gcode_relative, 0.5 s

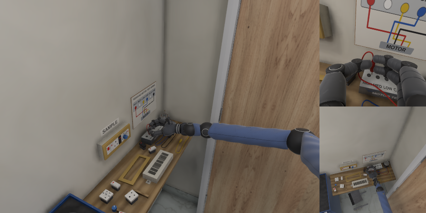R 1050 -77 976, 70 68 -20, 71 -69 14, 2, tips 0 -13 159, 15 9 161, -15 13 161. Base. Camera 83 264 1663, 82 -34 -47, -38 -92 1

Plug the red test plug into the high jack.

G91 G1 X4.6 Y5.2 Z-16.8 A10.3 B-0.4 C-1.1 S0.0
